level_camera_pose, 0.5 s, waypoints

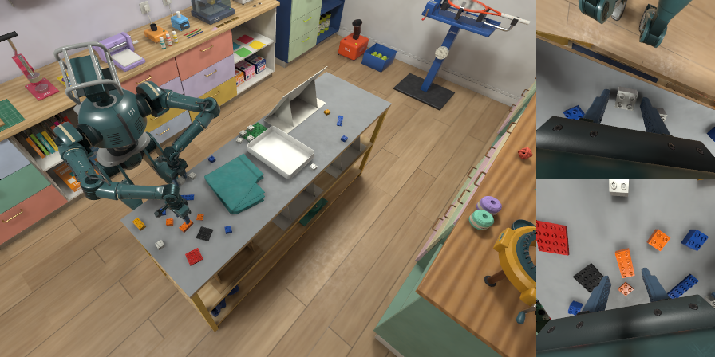R -391 1228 699, 1 100 1, -80 0 60, 54. L -464 1292 969, -1 100 0, 55 0 83, 54. Base. Camera 2114, 1 80 60, 100 -1 0
R402807425501600501420500560054 L384823492499600500555500583054 B500500500

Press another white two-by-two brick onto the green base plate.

L384823492499600500555500583022
